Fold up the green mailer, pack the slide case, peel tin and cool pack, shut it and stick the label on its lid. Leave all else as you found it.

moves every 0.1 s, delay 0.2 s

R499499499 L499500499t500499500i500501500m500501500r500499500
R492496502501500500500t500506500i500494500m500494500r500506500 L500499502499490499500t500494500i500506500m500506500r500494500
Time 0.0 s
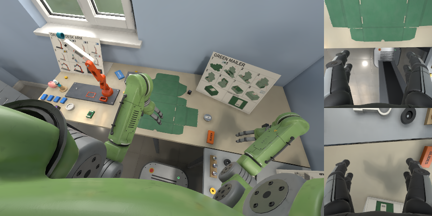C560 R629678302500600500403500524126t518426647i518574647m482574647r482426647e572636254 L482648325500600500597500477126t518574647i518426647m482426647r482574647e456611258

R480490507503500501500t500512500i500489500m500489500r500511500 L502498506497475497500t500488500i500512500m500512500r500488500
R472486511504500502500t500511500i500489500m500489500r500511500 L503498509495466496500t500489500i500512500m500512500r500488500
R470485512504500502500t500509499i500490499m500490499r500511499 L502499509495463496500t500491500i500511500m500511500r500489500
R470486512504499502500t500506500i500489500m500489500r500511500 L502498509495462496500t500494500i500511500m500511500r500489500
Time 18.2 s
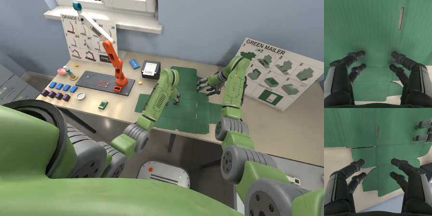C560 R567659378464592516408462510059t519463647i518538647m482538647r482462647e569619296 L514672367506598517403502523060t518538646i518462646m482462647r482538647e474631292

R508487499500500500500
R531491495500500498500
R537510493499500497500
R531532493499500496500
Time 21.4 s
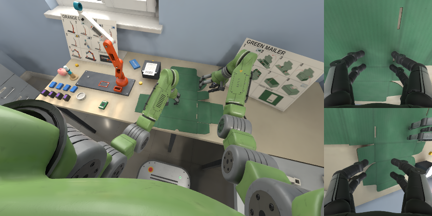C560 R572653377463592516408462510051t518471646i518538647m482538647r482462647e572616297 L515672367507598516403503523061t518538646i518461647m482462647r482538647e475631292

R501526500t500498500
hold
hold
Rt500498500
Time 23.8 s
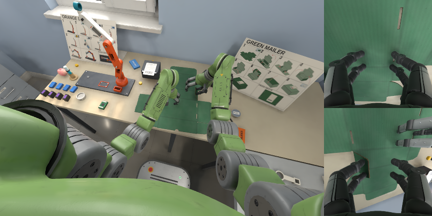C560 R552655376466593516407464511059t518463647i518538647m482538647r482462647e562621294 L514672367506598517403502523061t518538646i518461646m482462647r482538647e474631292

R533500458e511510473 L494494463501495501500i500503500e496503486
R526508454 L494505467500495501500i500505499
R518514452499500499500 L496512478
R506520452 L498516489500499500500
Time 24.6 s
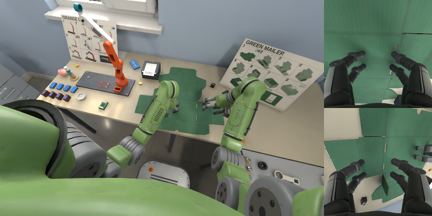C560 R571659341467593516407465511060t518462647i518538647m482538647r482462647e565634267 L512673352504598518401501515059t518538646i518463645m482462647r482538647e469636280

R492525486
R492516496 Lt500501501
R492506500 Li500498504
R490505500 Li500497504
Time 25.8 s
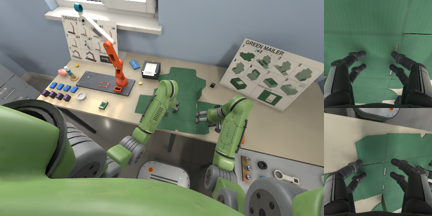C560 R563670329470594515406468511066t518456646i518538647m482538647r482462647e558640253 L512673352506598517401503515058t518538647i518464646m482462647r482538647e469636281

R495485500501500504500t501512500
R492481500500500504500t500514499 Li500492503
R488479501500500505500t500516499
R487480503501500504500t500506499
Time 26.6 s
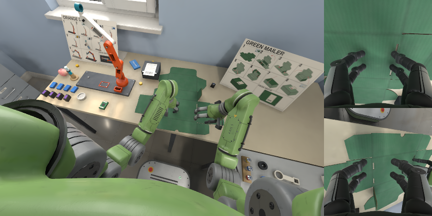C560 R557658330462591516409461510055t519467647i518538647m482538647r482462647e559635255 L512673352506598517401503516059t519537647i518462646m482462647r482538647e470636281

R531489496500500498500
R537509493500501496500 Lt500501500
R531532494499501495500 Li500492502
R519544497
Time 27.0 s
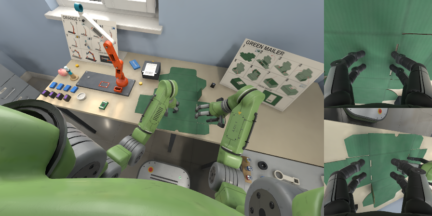C560 R560652329461591516409460509060t519462647i518538647m482538647r482462647e560628255 L512673352506598517401503516059t518538647i518463647m482462647r482538647e470636281

R508542499 Lt500501500i500491502
R502526500
R500509500
R500501500
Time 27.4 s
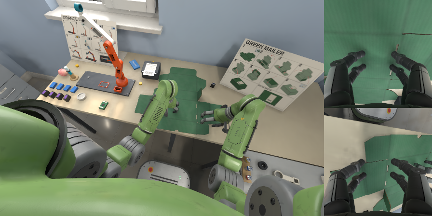C560 R568668327465592515408463510060t519462647i518538647m482538647r482462647e560634252 L512673352506598517401503516059t518538646i518463646m482462647r482538647e469636281

R500501500500500499500
R499501500t500499500 Lt500502501i500491503
R496503500500500499500t500498500
R493505500500500498500
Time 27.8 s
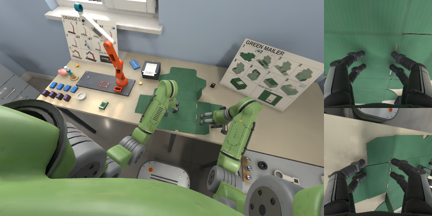C560 R569670327466593515407464510059t519463647i518538647m482538647r482462647e559635252 L512673352506598517401503516060t518538646i518462646m482462647r482538647e469636281

R491505500 Li500490503
R489505501
R488505501
R489504501
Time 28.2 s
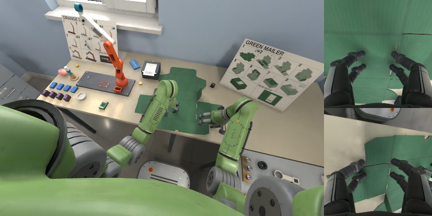C560 R567670328469594515406467510060t519462646i518538647m482538647r482462647e558636251 L512673352506598517401503515059t518538647i518463646m482462647r482538647e469636281

R492503501 Lt500502500
R495500501
R497493500500500504500t499502501
R496485500t499504501 Li500489503
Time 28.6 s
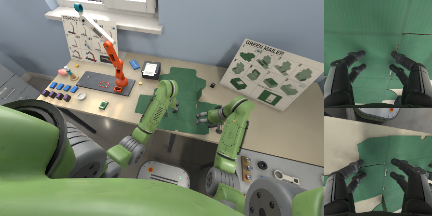C560 R564670328470594515406468510063t519459646i518538647m482538647r482462647e558636251 L512673352506598517401503515059t518538647i518463646m482462647r482538647e469636281

R494478501501500504500t500506501
R490475502501500504500t500508500 Lt501501500i500488503
R485476503500500505500t500510500 Li500488502
R481480503500500505500t500511499e499490503 Le499504496
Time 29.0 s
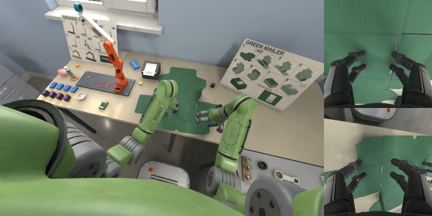C560 R562664328466593515407465510067t518455647i518538647m482538647r482462647e558634252 L512673352506598517401503516060t518538647i518463647m482462647r482538647e469636281

R478485504500499505500t500513499e498494502
R480489503t500515499e498497502 Li500487502
R502492500500500503500t500515499 L498513498500499503500t500501500
R526497496500501501500t500511499
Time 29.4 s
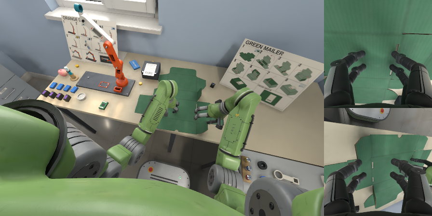C560 R556655329463592516408461510067t518456647i518538647m482538647r482462647e558630254 L512673353506598517401503516060t519538647i518463646m482462647r482538647e469637281

R536513494500501498500t500500499e503490493 Lt499501500e499504496
R531532494500500497500t500494501 Li500488502
R518542496500500497500t500492501
R508541499500501498500 Lt500502500
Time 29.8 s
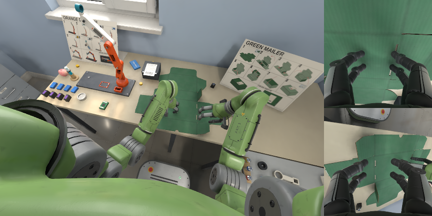C560 R564655327464592515408462510052t518470646i518538647m482538647r482462647e559627253 L512674352506598517401503515060t519537646i518461646m482462647r482538647e470637281

R502526500
hold
R500501500
Li500488503
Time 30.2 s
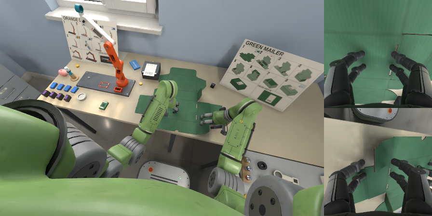C560 R568671326466593515407464510060t518462647i518538647m482538647r482462647e559632250 L512674352506598517401503515060t518538646i518462646m482462647r482538647e469637281

R499501501
R493501502
R487501503
R482500503
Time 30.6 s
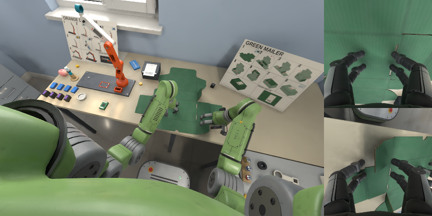C560 R568671326466593515407464511060t518462647i518538647m482538647r482462647e559633250 L512674352506598517401503515060t518538646i518462646m482462647r482538647e470638281

R479498503t500499500 Lt500502501i500487503
R480487502
R480476501
R473474502
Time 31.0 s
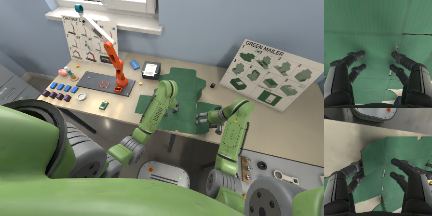C560 R561670327466593515407465511060t518462647i518538647m482538647r482462647e557633249 L512674352506598517401503515060t518538646i518462646m482462647r482538647e470638281

R465479503t500501500
R460491504
R458505504 Lt500501500
R463520504 Li500486502
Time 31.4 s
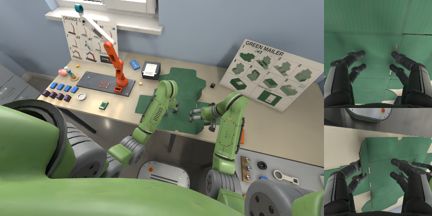C560 R550661328467593515407465511062t518460647i518538647m482538647r482462647e556632249 L512674352506598517401503515060t518538647i518462646m482462647r482538647e470637281

R473525504t501503500
R496506502
R518481501t500503500
R533469502
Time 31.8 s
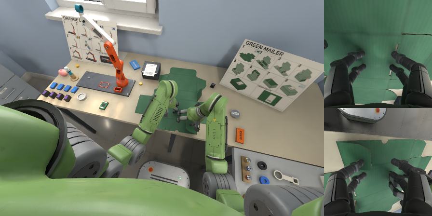C560 R535667329467593515407465511061t518461647i518538647m482538647r482462647e554635248 L512674352506598517401503515060t518538647i518462646m482462647r482538647e470637281

R540470506t500500499
R545477511t500499500
R548485515t500498500
R550495517
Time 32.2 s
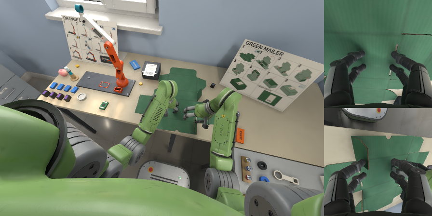C560 R546656330466593516407464511058t519464647i518538647m482538647r482462647e556631252 L512674352506598517401503515060t518538647i518462646m482462647r482538647e470638281

R551503519
R551508519500500499500
R550511518500500498500 Lt500502500
R550513518
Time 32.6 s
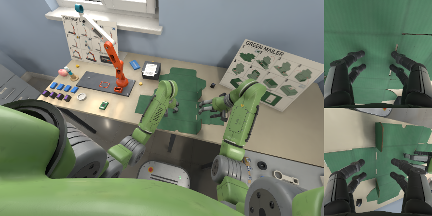C560 R566653337465593515407464510060t519462647i518538647m482538647r482462647e563625262 L512674352506598517401503515060t518538647i518462646m482462647r482538647e470638281

R548515517
R537523513
R524531509501500498500
R510532505
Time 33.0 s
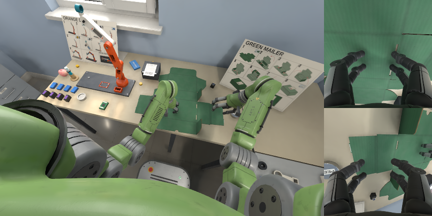C560 R587658345466593514407464510060t519462647i518538647m482538647r482462647e572622272 L512674352506598517401503515060t518538646i518462646m482462647r482538647e470638281

R499527502
R493517501500501499500 Lt501502501
R491507502
R489505501
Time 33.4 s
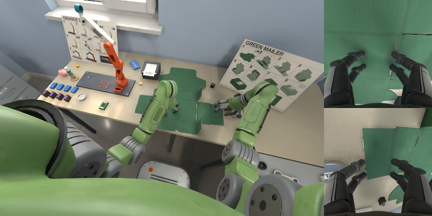C560 R593671347467593515407465510060t519462647i518538647m482538647r482462647e574625273 L512674352506598516401503515060t518538646i518462646m482462647r482538647e469637281

R489505501 Lt500502500
R489505501
R488505501
R491504501
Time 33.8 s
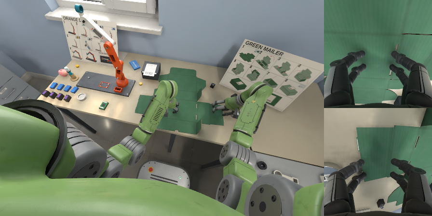C560 R590671348469594515406467511062t519461646i518538647m482538647r482462647e573626273 L512674352505598517401503515060t519538647i518462646m482462647r482538647e470638281

R493501500t500506501 Li500485503
R494494500501500504500t500509501 Lt500501500
R494485501501500504500t500511501
R492477501501500504500t500514500
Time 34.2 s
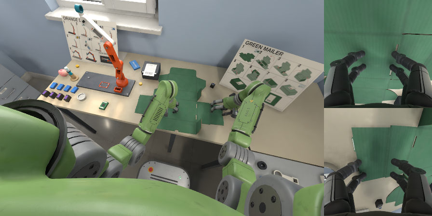C560 R588670348470594514406468511068t518454647i518538647m482538647r482462647e571626273 L512674352506598517401503515060t519539647i518462646m482462647r482538647e469638281

R488475502500500505500t500516499 Li500484502
R484477502500500505500t500518499e499489502 Le499504496
R481482503500499505500t500520498 Lt499500500
R478487503500499505500t500521498 Li500483502
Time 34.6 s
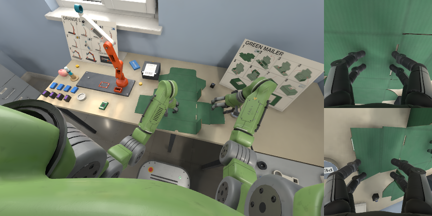C560 R586662348466593516407464510069t518453648i518538647m482538647r482462647e572624274 L512674352506598517401503515060t519539647i518463647m482462647r482538647e469637281

R477491503500500506500t499521497
R477496503500500506500t499520498
R481498502t500513498 Li500483502
R501488500t500501500r500497500 Lt500500501
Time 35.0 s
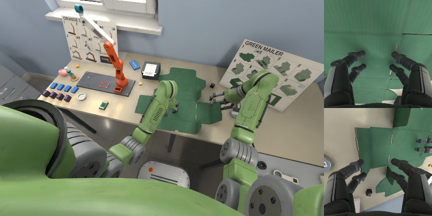C560 R580654350463592516408462509058t518464646i518538647m482538647r482462647e571620275 L512674353506598517401503515060t518539647i518463646m482462647r482538647e469638281

R519475498t500489502
R518481497t500487502
R507493499500500500500t500490501 Lt501501500i500485502
hold
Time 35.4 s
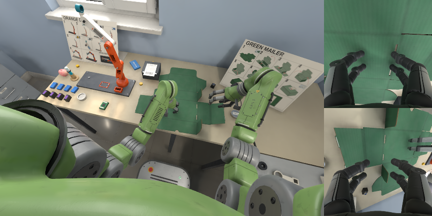C560 R580648349460590516409459509050t518472645i518538647m482538647r482462647e572617275 L512674352506598516401503515061t518537647i518461646m482462647r482538647e470638281

hold
Li500485502
hold
R501501500
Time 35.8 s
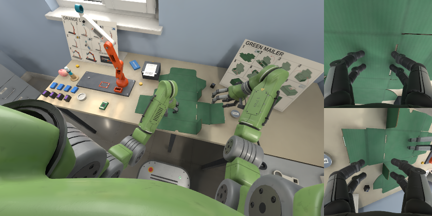C560 R582646349460590516409459509060t518462646i518538647m482538647r482462647e573616275 L512674352506598517401503515061t518538647i518461646m482462647r482538647e470638281

R502501501 Lt500501500
hold
hold
R500500500
hold
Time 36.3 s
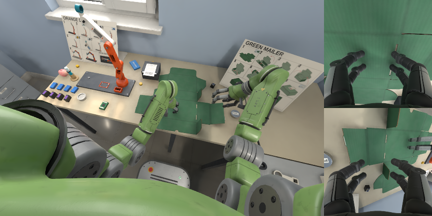C560 R582646349460590516409459509060t518462646i518538647m482538647r482462647e573616275 L512674352506598517401503515061t518538647i518461646m482462647r482538647e470638281

R508509497499500499500
R522525492497501497500
R529537489496501496500 Li500486502
R526542490496500496500
R517542494497500497500
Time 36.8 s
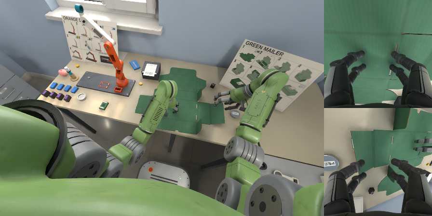C560 R588653347463592513408461511060t518462646i518538647m482538647r482462647e574617275 L512674352506598517401503515061t518538647i518461646m482462647r482538647e470638281

R508539498
R497529501
R484513502
R475503503
